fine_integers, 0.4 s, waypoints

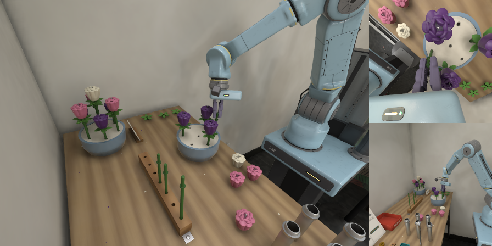R 475 -146 167, 20 29 -94, 83 -57 0, 6. Base. Camera 870 260 482, -45 -71 -54, -85 52 3
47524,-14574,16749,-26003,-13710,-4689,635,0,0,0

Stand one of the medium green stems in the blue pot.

47548,-14564,16649,-26002,-13721,-4663,2151,3,18,0
